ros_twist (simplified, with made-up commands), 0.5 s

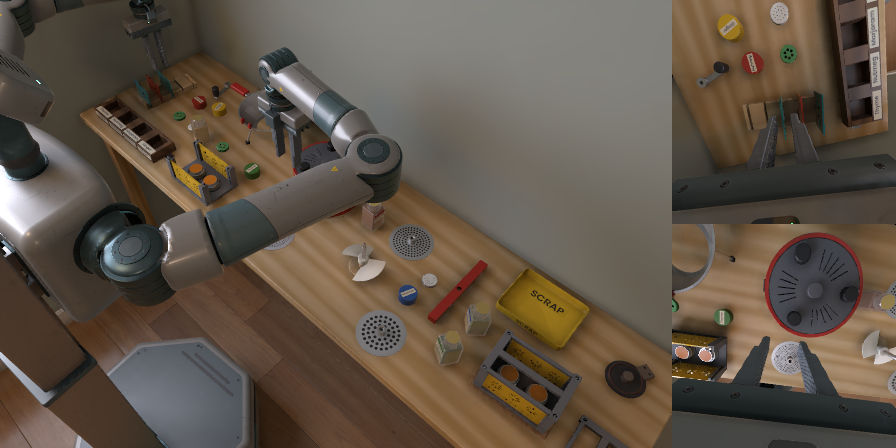R 565 -98 182, 1 0 -100, -8 -100 0, 46. L 662 537 126, -1 -2 -100, -98 19 1, 22. Base. Camera -115 -799 1117, 49 39 -78, 63 -78 0

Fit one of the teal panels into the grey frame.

right_twist: {linear: {x: 0.000, y: 0.000, z: 0.000}, angular: {x: 0.00, y: 0.00, z: 0.00}}
right_gripper: {position: 0.046}
left_twist: {linear: {x: 0.003, y: 0.011, z: -0.019}, angular: {x: 0.00, y: -0.01, z: -0.01}}
left_gripper: {position: 0.022}
cmd_vel: {linear: {x: 0.000, y: 0.000}, angular: {z: 0.000}}
